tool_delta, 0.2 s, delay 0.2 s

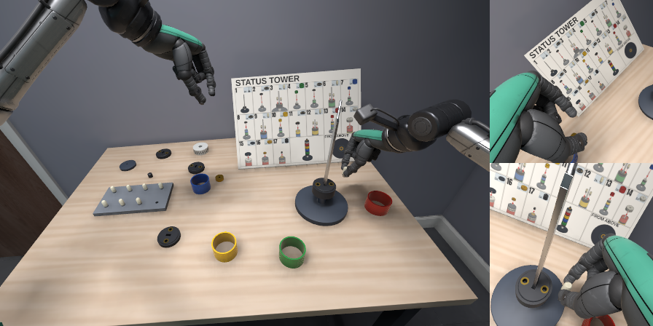R 222 366 432, -29 96 2, 6 0 100, 0, tips 15 36 125, 16 58 126, 6 45 65, -10 42 57, -22 41 52. L -88 163 446, 27 96 -10, -37 1 -93, 13, tips 15 -27 125, 15 -66 126, 6 -43 75, -10 -41 66, -21 -39 59. Base. Head 22 28. Camera 1262, -4 61 79, 100 7 0

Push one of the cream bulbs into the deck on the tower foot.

R510500513500500500499t501509498i501492497m500500500r500500500l501499501 L500500500500500500499t500500500i500500500m500500500r500500500l500500500 E500500
